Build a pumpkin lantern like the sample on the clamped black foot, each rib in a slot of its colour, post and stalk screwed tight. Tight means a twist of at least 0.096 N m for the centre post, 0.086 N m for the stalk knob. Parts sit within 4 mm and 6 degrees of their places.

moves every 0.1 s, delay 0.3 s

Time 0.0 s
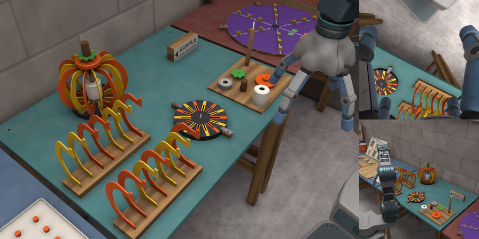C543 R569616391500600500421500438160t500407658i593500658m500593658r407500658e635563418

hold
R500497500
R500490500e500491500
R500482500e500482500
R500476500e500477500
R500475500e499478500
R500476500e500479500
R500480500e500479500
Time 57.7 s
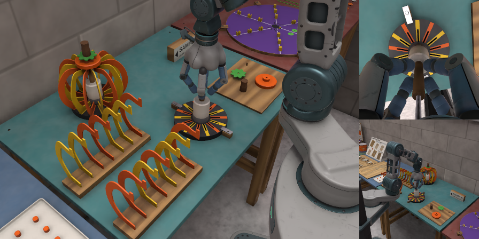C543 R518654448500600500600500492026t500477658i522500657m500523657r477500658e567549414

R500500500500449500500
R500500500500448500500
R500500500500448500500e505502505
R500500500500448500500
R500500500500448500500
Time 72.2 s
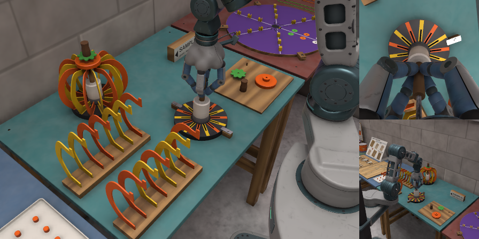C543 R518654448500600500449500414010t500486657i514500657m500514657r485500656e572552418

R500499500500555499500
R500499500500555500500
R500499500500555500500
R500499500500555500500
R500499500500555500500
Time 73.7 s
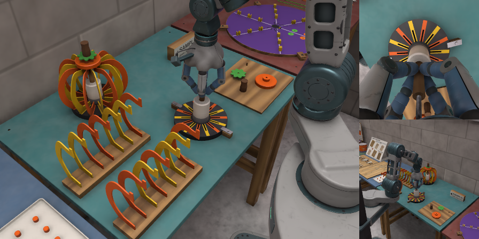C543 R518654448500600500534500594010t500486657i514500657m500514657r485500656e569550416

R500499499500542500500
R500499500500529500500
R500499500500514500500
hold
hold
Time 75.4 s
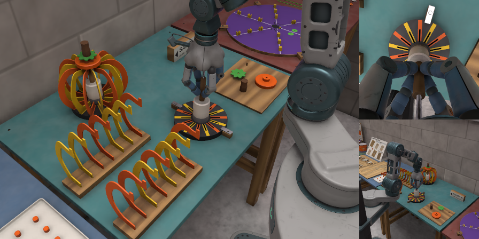C543 R518654448500600500593500537015t500483657i517500657m500517658r483500657e568549415

Ri502500501m500501500
R500496500t500499501
R500489500
R500479500
R500469500
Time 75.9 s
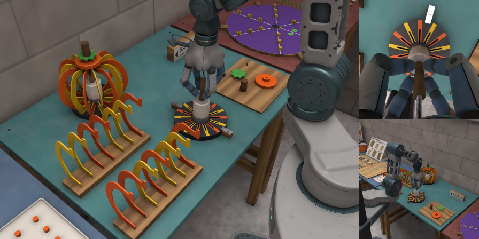C543 R518654448500600500593500537026t500478657i523500657m500523657r478500657e568549415

R500463500
R500461500500500500500
R498462496500497500500
R496463488500492499500e510499494
R491469476500483499500
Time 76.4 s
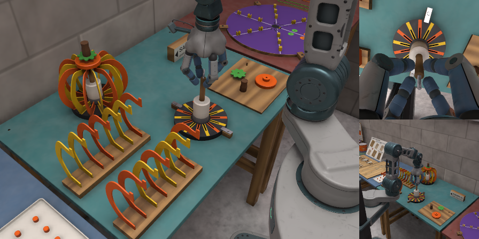C543 R518640448500600500593500537026t500477658i523500657m500522657r478500658e575548410

R486477462500473500500
R482486452499466500500
R481494448499463499500
R481500448500463499500
R481504447500463499500
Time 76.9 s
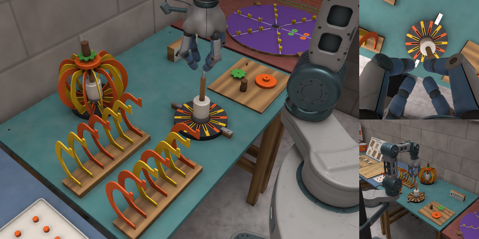C543 R512623433499600501573500568026t500477658i523500657m500522657r478500658e579548406

R481508448499463500500
R481513449499464500500
R484520456499469500500
R488528465499475500500
R492529479499484500500
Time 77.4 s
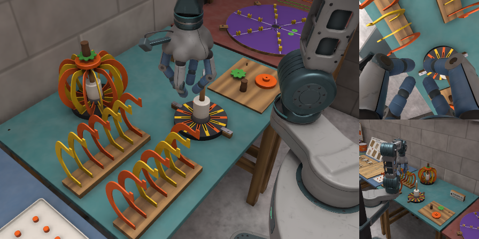C543 R502626405500600501513499599026t500477658i523500657m500522657r478500658e573548404

R496524491
R499515498
R501506500499500501500
R501501501
R500500501
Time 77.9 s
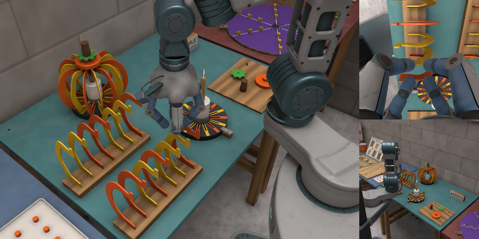C543 R498638394501600500488500599026t500477658i523500657m500522657r478500658e565548403

hold
hold
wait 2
R500501500
hold
hold
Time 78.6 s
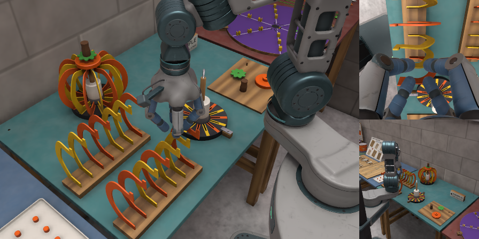C543 R499639395500600500488500599026t500477658i523500657m500522657r478500658e566548403

hold
R500507500
R500514500
R500517500
R500516500
R500510500
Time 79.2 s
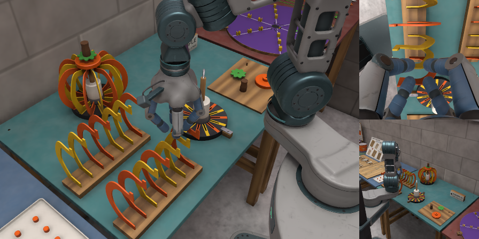C543 R499641395500600500488500599026t500477658i523500657m500522657r478500658e564548403

hold
R500500500
hold
Rt500506500i495500500m500495500r505500500
hold
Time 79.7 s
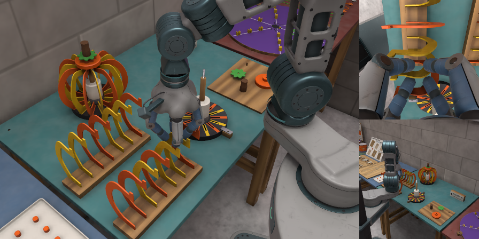C543 R498646395500600500488500599026t500477658i523500657m500522657r478500658e562548402

Rt500506500i495500500m500495500r505500500
Rt500506500i495500500m500495500r505500500
Rt500506500i495500500m500495500r505500500
Rt500506500i495500500m500495500r505500500
Rt500501499i495500500m500495500r501500500
Ri494500500m500500499
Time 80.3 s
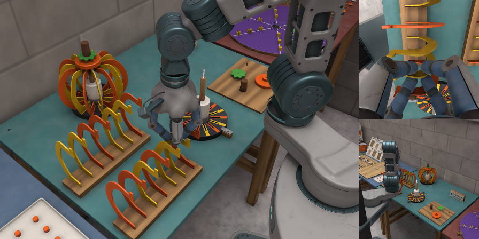C543 R498646395500600500488500599009t500487658i515500658m500515657r485500658e562548402

Rt500507497i494500496m500493496r508500496
Rt500512495i488500493m500487493r516500492
R500499500t500515492i483500488m500481489r521500488
R500493500t500513493r519500489
R500484500i483500490
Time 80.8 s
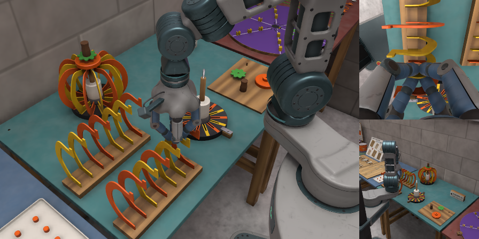C543 R498646395500600500488500599005t500489658i512500657m500513657r487500658e562548402

R500469500m500483490
R500456500
R500449500e513500504
R500446502501501499500
R502446507501503499500
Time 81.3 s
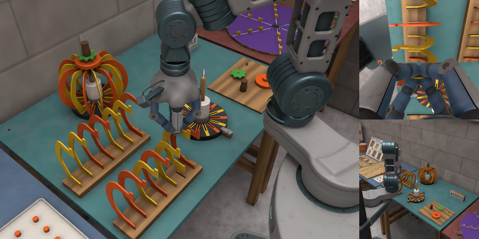C543 R498631395499600500488500599004t500490657i512500657m500512657r487500657e567548403

R504447512500505500500
R508453523500510500500
R511461534500515499500
R513475543500519499500
R515488549500522499500
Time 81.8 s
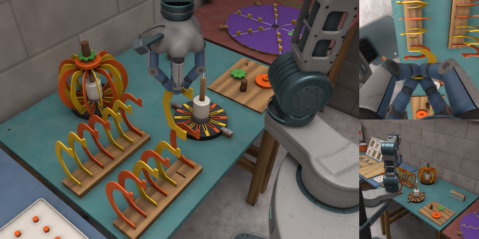C543 R501604402499600500499500600004t500490657i511500657m500512657r487500657e573548404

R518499553500523499500
R518506554501523500500
R516511553501523500500
R517512552500523500500
R516512550500521500500
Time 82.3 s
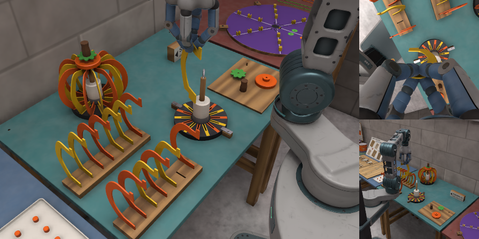C543 R508600426500600500534500594004t500490657i512500657m500512657r487500657e576548404

R515513547500520500500
R514517546500520500500
R514522546501520500500
R514529543501519500500
R513536538501517500500
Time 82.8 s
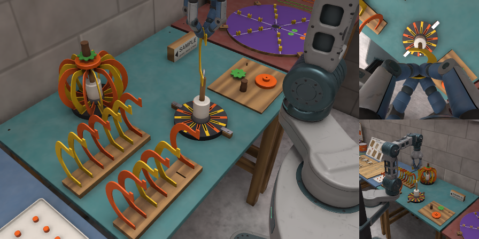C543 R517609454500600499570500571004t500490657i511500657m500512657r487500657e574548409

R509538527501511501500
R504535515501506501500
R501528503501503500500
R499522495
R497521489m499483490
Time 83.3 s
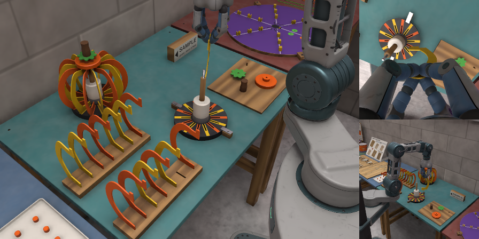C543 R522625469500600499584501555004t500490657i511500657m500512657r487500657e571549417

R496525486m499483490
R497524489m499483490
R499520495m499483491
R500512499m499483491
Rm499483491
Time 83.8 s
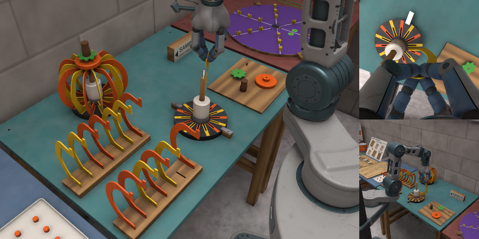C543 R521638464500600500584500554004t500490657i511500657m500512657r487500657e570549417

Rm499483490
Rm499483490
Rm498483490r519499489
R501500499m498483490
R502501497500501500500m498483490r519499489
R502502497m498483490r519499489
R501502498500501500500m498483490r519499489
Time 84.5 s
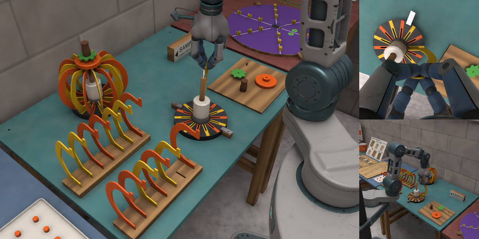C543 R521641464500600500584500554004t500490657i511500657m500512657r487500657e569549417

R501504499i483499490m498483490r519499489
R500508499i483499490m498483490r519499489
R500507500i483499490m498483490r519499489
Ri483499490m498483490r519499489
Ri483499490m498483490r519499489
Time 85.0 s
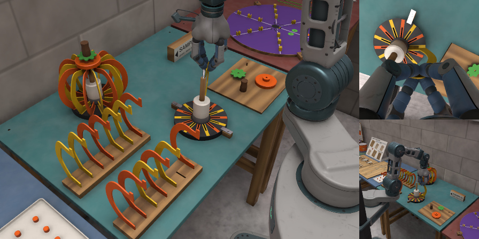C543 R522643463500600500585500553004t500490657i511500657m500512657r487500657e569549417

Ri483499490m498483490r519499489
Rt499511494i485499491m498485491r517499490
R499503501t500505498i493500497m499493497r508500496
R498507502499500499500t500499500i501500500m500501500r499500500
R498507502498500498500t500497500i503500500m500503500r497500500
Rt500496500i504500500m500504500r496500500
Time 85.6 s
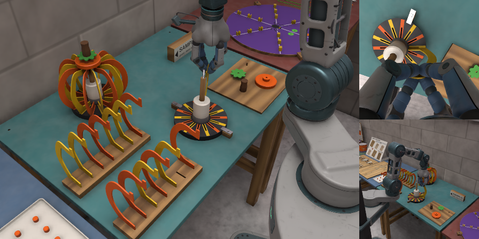C543 R522645463500600500585500553004t500489658i512500657m500512657r487500657e569549417

Rt500491500i508500500m500508500r492500500
R500500500t500491500i508500500m500508500r492500500
Rt500495500i504500500m500504500r497500500
Rt500499500m500501500
R500495500t500501500m500499500
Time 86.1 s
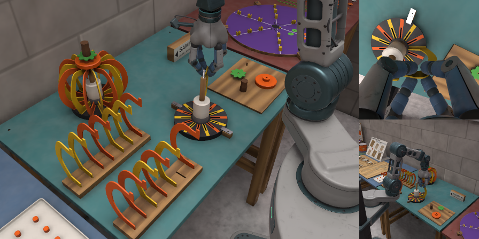C543 R521647463502600498585499553021t500480658i520500657m500520657r479500658e567550419

R500488500
R497478498500499500500
R493470495501497501500e508498493
R483467489501491501500
R473471481500484501500
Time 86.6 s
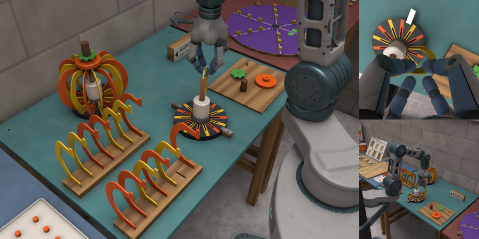C543 R520640463501600499584499554023t500479658i521500657m500521657r479500658e568550418

R462478475500480500500
R458485473500478500500
R457491472500477500500
R457495472500476500500
R456497471500476500500
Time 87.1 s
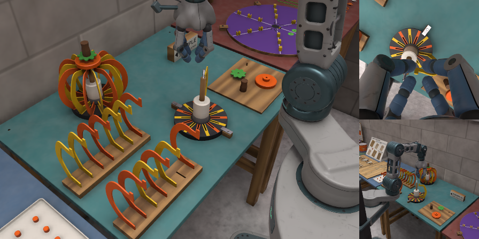C543 R505628453501600500566500575022t500479658i521500657m500521657r479500658e564549414

R456497471500476501500
R456499471500476501500
R457501472500476500500
R457506472500477500500
R457510472500477501500
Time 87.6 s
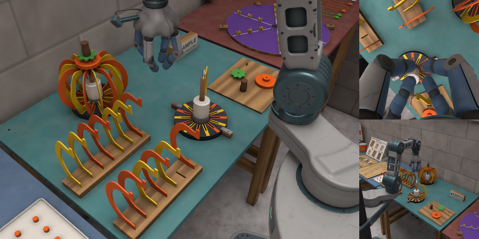C543 R480626436500600500523500597022t500479658i521500657m500521657r479500658e549551411

R465517477500481501500
R475524484500486501500
R486525491500492501500
R495520497e494506503
R499511499
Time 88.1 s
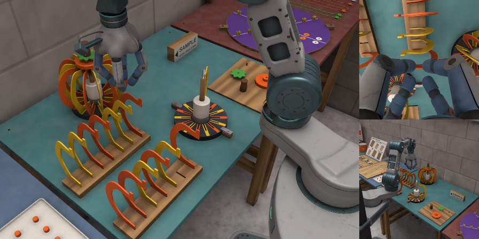C543 R462635424500600500489500599022t500479658i521500657m500521657r479500658e532556408

hold
hold
R500508500
R501515501
R500518500
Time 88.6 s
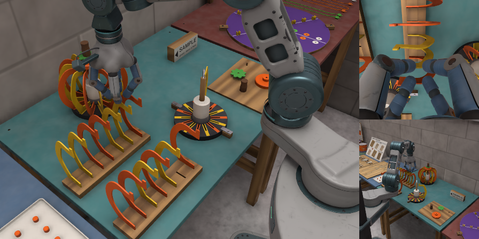C543 R461639424500600500488500599022t500479658i521500657m500521657r479500658e530558409

R500516500
R500510500
hold
hold
hold
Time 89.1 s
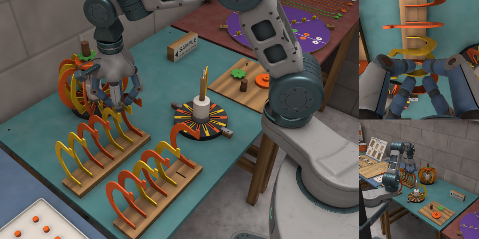C543 R461646424500600500488500599022t500479658i521500657m500521657r479500658e528559409

Rt500506500i495500500m500495500r505500500
hold
Rt500506500i495500500m500495500r506500500
Rt500506500i495500500m500495500r506500500
Rt500506500i495500500m500495500r506500500
Rt500501499i495500500m500495500r501500499
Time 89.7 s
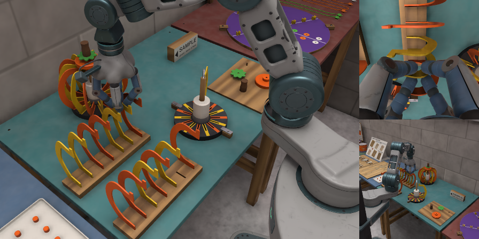C543 R461646424500600500488500599012t500485658i516500657m500516657r484500658e529559409

Rt500504498i497500498m500497498r505500497
Rt500509495i491500494m500490494r512500493
Rt500513493i485500490m500484490r518500490
Rt500513493i483500490m500482490r520500489
R500496500r519500490
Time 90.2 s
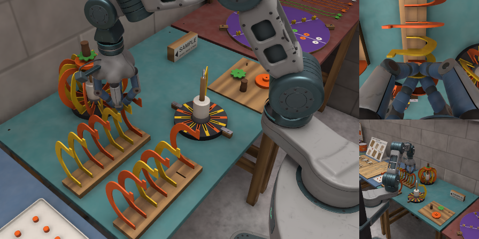C543 R461646424500600500488500599005t500489658i512500657m500513657r487500657e529559409

R500489500
R500477500r518500490
R500463500
R500452500
R501447500
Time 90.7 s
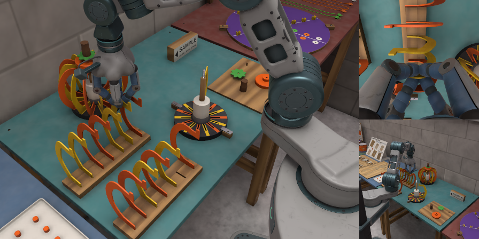C543 R461639424500600500488500599004t500489657i512500656m500512657r488500657e530558409

R503446502
R506447505
R512450511500502499500e502499504
R519455518500503499500e506499508
R527464527500504499500
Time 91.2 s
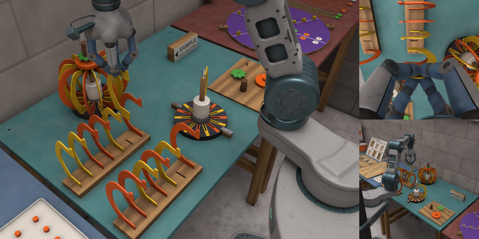C543 R462614425499600500488499599004t500489657i512500656m500512657r488500657e533555407

R534476533500505499500
R538490536500506499500
R540500538500506500500
R540508537500506500500
R539514536500506500500
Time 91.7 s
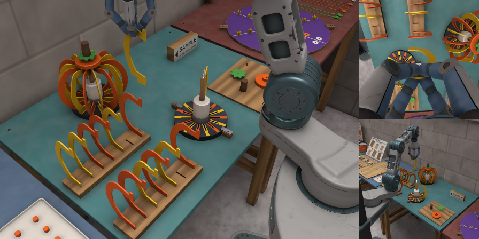C543 R479598441500600500497500600004t500489657i512500656m500512657r488500657e541553412

R536521535500506499500
R533528532500505499500
R528536526500504500500
R522543520500503500500
R515543514500502500500
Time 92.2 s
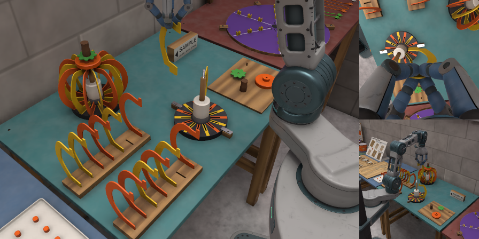C543 R497607458500600500506500600004t500489657i512500656m500512657r488500657e555551417

R507538507i485499491r518499489e505502507
R504530501e504502504
R505522496e505500500
R506520492
R508523489i485499491r518499489
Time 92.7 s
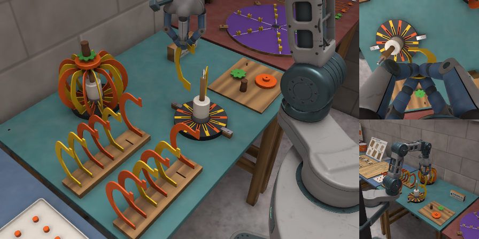C543 R505629464500600499510501600004t500489657i512500656m500512657r488500657e560552420

R507524491i485499491r518499489
R504521495i485499491r518499489
R501514498500501500500i485499491r518499489
Ri485499491r518499489
R500500500i485499491r518499489
